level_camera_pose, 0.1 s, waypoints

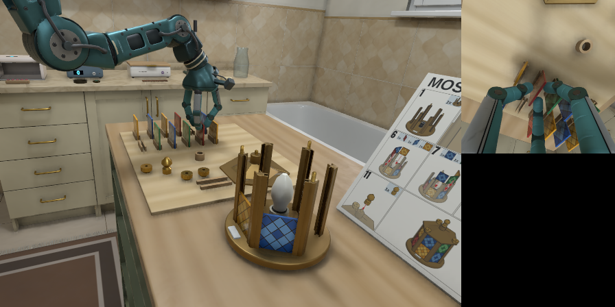R -68 257 812, 0 100 0, -90 0 -43, 22, tips 0 -19 153, 17 10 152, -17 10 152. Base. Camera 324, 3 39 92, 100 -7 0
R483564453500600500410500457022t500500500i500500500m500500500 B500500500

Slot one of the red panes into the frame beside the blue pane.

R483564453500600500409500458016t500505500i496498500m504498500
